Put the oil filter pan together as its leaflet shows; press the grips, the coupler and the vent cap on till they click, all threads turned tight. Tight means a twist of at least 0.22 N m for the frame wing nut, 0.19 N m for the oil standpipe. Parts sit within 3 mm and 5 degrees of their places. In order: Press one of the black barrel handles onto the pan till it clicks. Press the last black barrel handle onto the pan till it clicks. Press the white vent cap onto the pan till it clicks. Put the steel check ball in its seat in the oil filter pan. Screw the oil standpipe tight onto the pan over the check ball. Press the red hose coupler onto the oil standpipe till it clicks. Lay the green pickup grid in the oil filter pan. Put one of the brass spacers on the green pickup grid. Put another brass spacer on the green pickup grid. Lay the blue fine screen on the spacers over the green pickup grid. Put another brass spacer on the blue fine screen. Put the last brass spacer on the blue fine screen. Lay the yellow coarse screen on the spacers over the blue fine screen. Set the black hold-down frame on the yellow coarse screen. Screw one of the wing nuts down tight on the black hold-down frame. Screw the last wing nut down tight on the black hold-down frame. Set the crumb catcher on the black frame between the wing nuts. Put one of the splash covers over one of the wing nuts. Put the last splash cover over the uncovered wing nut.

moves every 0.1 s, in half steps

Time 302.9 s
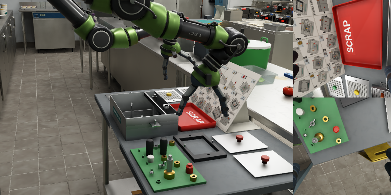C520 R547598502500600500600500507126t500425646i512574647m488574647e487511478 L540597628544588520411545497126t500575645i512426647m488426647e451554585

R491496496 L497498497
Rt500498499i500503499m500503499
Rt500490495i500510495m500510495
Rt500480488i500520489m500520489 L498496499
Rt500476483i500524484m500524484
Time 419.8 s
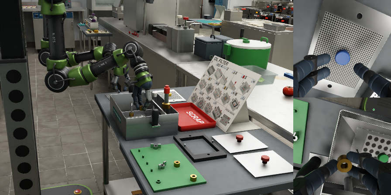C520 R498627586499600500438499578010t500487645i512515647m488514646e407602598 L466646702500600500578500563035t500526645i512474646m488475646e368602705

R497560592
R500554562
R500536531
hold
hold
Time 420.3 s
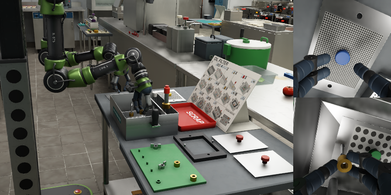C520 R498636596499600501437499578010t500487645i512515647m488514646e405602598 L466646702500600500578500563035t500526645i512474646m488475646e368602705

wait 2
R498500501
R499504498
R499508496
R499510496
R498512499
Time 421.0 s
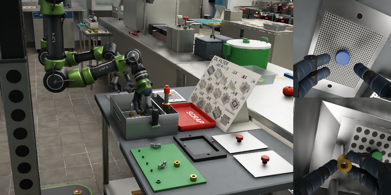C520 R498637596499600501437498578010t500487645i512515647m488514646e404602598 L466646702500600500578500563035t500526645i512474646m488475646e368602705

R498512501
R498510501
hold
hold
hold
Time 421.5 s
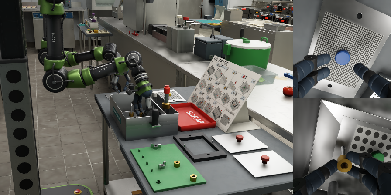C520 R498639596499600501437498578010t500487645i512515647m488514646e404602598 L466646702500600500578500563035t500526645i512474646m488475646e368602705

R498518501t500512495i500488495m500490495 L502518499
R498536501t500515493i500485494m500487494 L506538500
R498558501t500516493 L506552500
R498568501i500485494 L504554499t500497500i500504500m500504500
R498566501 L499538498
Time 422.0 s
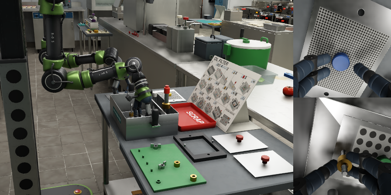C520 R498648596499600501437498578009t500487645i512515646m488513646e403602597 L467654702500600500578500563033t500526645i512475646m488475646e368602704

R498556501t500512495i500488496m500490496 L498520499t500496501i500505500m500504500
R498536501t500504499i500496499m500497499 L498506501t500497501i500505500m500504500
R498518501t500499500i500501500m500501500 Lt500496500i500505500m500504500
Rt500498500i500502500m500502500 Lt500495500i500501500m500504500
Rt500497500i500503500m500503500 Lt500495500i500499500m500501500
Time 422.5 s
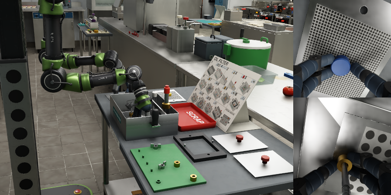C520 R498655596499600501437498578012t500486645i512516647m488515646e402602597 L467656701500600500578500563023t500521645i512480647m488480647e368602704

Rt500496500i500504500m500504500 Lt500499500i500501500
R498498501t500491500i500507500m500508500 Lt500494497i500506498m500505498
R498476499t500489500i500507499m500505500 Lt500489495i500512496m500511496
R498448499t500490500 Lt500484493i500515495m500514495
R497406497t500497500i500501500 Lt500485494
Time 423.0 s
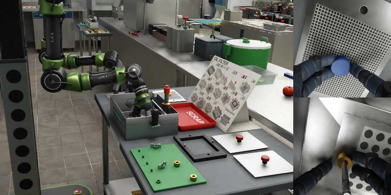C520 R498652596499600501437498578030t500475645i512524646m488522646e402602597 L467657702500600500578500563019t500518644i512481646m488482646e368602704

R496376491t500501500i500498500 L498496501
R491368465t500503500 L498474501
R486382438i500498500 L498446499
R485420403500502500500 L500408492
R486458375500504500500 L502380485
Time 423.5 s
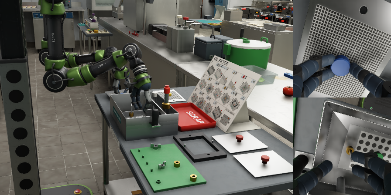C520 R496628587499600502437498578028t500477645i512522646m488522646e405602598 L467649701500600500578500563018t500518644i512481646m488482646e368602704

R495496355498506501500 L506362476
R507520343498506501500 L506360469
R523540343498506499500 L509368464
R536552346498506499500 L511384456499502502500
R549560355498506499500 L518416433
